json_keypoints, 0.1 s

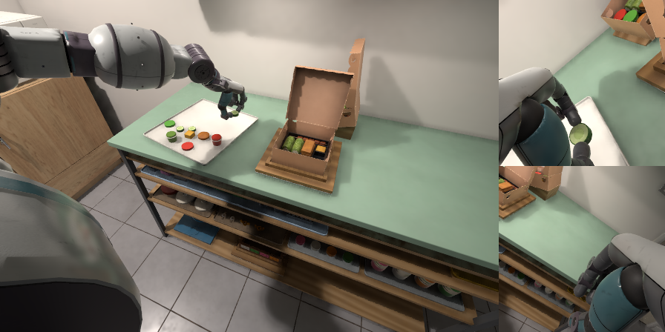R 521 -250 292, 1 0 -100, 93 38 1, 22, tips 21 36 153, 30 80 154, 6 79 154. L 720 625 84, 3 -1 -100, -99 -13 -3, 13, tips 24 -34 133, 26 -81 135, 9 -55 81. Base. Head 44 44. Camera 216 57 539, 52 50 -69, 69 -72 0
{"right": {"points": [520.6, -250.3, 412.2, 501.7, -258.0, 292.1, 540.9, -242.2, 292.3], "thumb": [21.3, 36.4, 153.0], "index": [30.2, 79.5, 154.4], "middle": [6.3, 78.8, 154.3]}, "left": {"points": [716.1, 626.2, 204.4, 703.1, 622.5, 84.0, 736.2, 626.7, 84.9], "thumb": [24.1, -34.2, 132.6], "index": [25.8, -81.2, 134.8], "middle": [8.8, -54.8, 80.8]}, "base": [0.0, 0.0, 0.000], "head": [0.767, 0.767]}

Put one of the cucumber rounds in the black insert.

{"right": {"points": [520.9, -250.0, 412.0, 502.0, -257.8, 291.9, 541.2, -241.9, 292.1], "thumb": [21.4, 36.5, 153.0], "middle": [6.3, 78.9, 154.2]}, "left": {"points": [720.6, 569.5, 218.4, 707.5, 565.9, 98.2, 737.7, 570.1, 98.7], "thumb": [24.0, -35.5, 131.8], "index": [25.9, -78.0, 133.8], "middle": [8.8, -54.8, 80.7]}, "base": [0.1, 0.0, 0.000], "head": [0.766, 0.766]}
